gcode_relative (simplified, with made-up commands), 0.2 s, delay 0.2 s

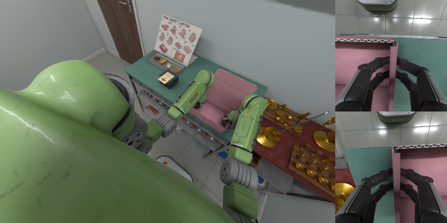R 552 -82 841, 5 0 -100, 2 100 0, 4, tips 19 -1 145, 18 19 144, -18 20 144, -18 0 143. L 545 165 847, 5 0 -100, -2 100 0, 3, tips 19 12 145, 18 -7 146, -18 -7 145, -18 12 146. Base. Camera 86 42 1511, 38 31 -87, 64 -77 0

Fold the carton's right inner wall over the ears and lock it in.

T1 G91 G1 X14.7 Y25.5 Z-0.1 A-0.2 B0.2 C0.1 S0.0
T2 G91 G1 X14.6 Y26.1 Z-0.3 A0.0 B0.0 C0.0 S0.0
